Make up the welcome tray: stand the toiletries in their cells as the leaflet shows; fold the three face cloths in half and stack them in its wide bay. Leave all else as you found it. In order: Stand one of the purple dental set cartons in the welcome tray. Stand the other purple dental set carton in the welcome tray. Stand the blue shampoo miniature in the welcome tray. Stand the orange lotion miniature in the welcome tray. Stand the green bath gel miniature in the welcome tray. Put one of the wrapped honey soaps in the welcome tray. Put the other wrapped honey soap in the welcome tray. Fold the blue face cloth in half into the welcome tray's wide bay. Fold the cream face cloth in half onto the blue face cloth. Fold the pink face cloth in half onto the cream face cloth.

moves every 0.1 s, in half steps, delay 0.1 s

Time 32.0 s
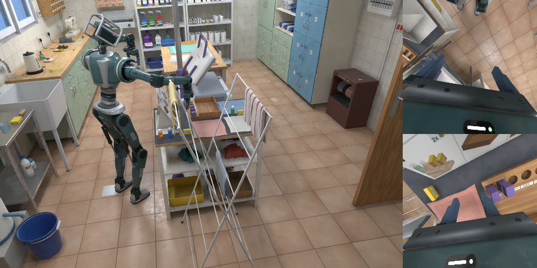C532 R463747752495600501506500600050e421670695 L348691853499600500422500563110e284647892

R490498475501536502500
R490500473501536502500
R490500473500536500500
R488500474500536500500
R488500474501536502500
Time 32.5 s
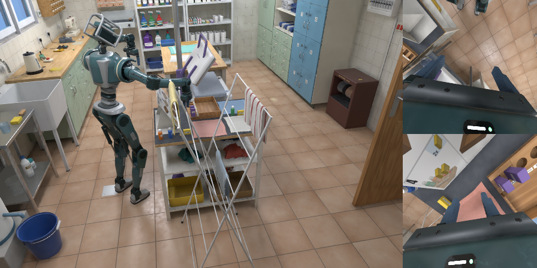C532 R460747745495600503538499592050e415671690 L348691853499600500422500563110e284647892

R488500474501536502500
R488500474501536502500
R490500473500534500500
R490500473500536500500
R488500474503536500500e471508481
